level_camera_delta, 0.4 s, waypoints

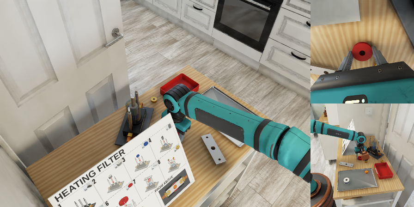R 79 873 594, 0 100 -1, -75 1 66, 57. Camera 893, 0 75 66, 100 0 0

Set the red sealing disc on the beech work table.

R500507499500500500487
